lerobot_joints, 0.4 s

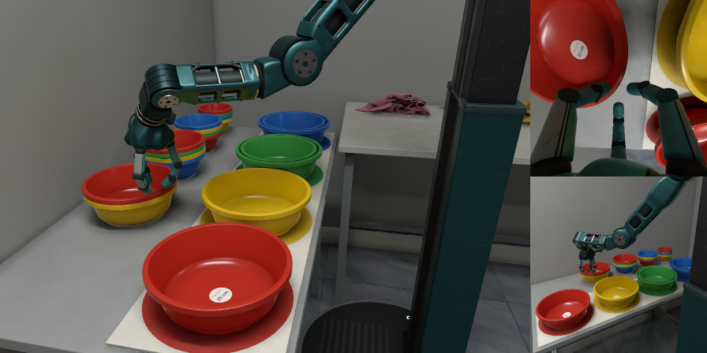R joints -35 36 55 -42 -75 -107, 559 234 111, 7 -5 -100, -84 53 -9, 30, tips 0 -23 152, 20 12 152, -20 12 152. Torso joints 751. Base. Camera 119 992 495, 22 -89 -40, -97 -24 -1
{"j1.pos": -35.0, "j2.pos": 36.0, "j3.pos": 55.1, "j4.pos": -42.4, "j5.pos": -75.1, "j6.pos": -107.3, "grip.pos": 20, "thumb_x.pos": 0.0, "thumb_y.pos": -23.0, "thumb_z.pos": 152.3, "index_x.pos": 20.0, "index_y.pos": 11.6, "index_z.pos": 152.0, "middle_x.pos": -20.1, "middle_y.pos": 11.6, "middle_z.pos": 152.2, "t1.pos": 751.4, "forward.pos": 0.0, "left.pos": 0.0, "turn_left.pos": 0.0}

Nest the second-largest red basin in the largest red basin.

{"j1.pos": -35.0, "j2.pos": 36.6, "j3.pos": 50.1, "j4.pos": -43.3, "j5.pos": -71.7, "j6.pos": -104.1, "grip.pos": 17, "thumb_x.pos": 0.0, "thumb_y.pos": -19.5, "thumb_z.pos": 152.3, "index_x.pos": 17.5, "index_y.pos": 10.1, "index_z.pos": 152.0, "middle_x.pos": -17.1, "middle_y.pos": 10.1, "middle_z.pos": 152.2, "t1.pos": 751.4, "forward.pos": -0.1, "left.pos": 0.0, "turn_left.pos": 0.0}
